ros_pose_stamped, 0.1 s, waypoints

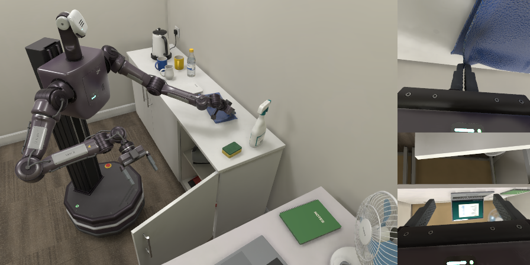R 508 -291 876, 71 -41 -57, 50 87 0, 110. L 759 435 777, 44 59 -67, -80 60 0, 3. Camera 952 -1010 1802, -21 74 -64, 96 29 2
right_pose: {position: {x: 0.5080, y: -0.2907, z: 0.8762}, orientation: {x: 0.228, y: 0.858, z: -0.118, w: 0.446}}
right_gripper: {position: 0.1100}
left_pose: {position: {x: 0.7589, y: 0.4351, z: 0.7772}, orientation: {x: -0.406, y: 0.818, z: 0.183, w: 0.363}}
left_gripper: {position: 0.0030}

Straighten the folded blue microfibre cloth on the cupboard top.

right_pose: {position: {x: 0.5079, y: -0.2902, z: 0.8762}, orientation: {x: 0.225, y: 0.861, z: -0.118, w: 0.440}}
left_pose: {position: {x: 0.7581, y: 0.4355, z: 0.7785}, orientation: {x: -0.401, y: 0.821, z: 0.180, w: 0.365}}
left_gripper: {position: 0.0023}
